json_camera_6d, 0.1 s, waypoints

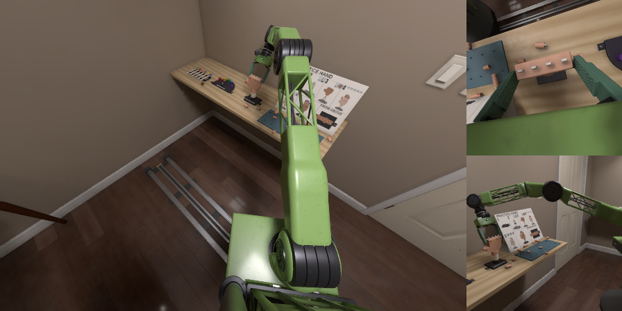R 156 -521 1048, -36 81 47, -73 -56 39, 104. Base. Camera 725, 0 -58 -82
{"arm": {"position": [0.156, -0.521, 1.048], "rotation": [-0.578, 0.197, -0.792, -0.731, -0.557, 0.395], "gripper": 0.104}, "base": [0.000, 0.000, 0.000]}

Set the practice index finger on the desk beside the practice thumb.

{"arm": {"position": [0.159, -0.529, 1.042], "rotation": [-0.577, 0.197, -0.793, -0.731, -0.558, 0.393], "gripper": 0.104}, "base": [0.000, 0.000, 0.000]}
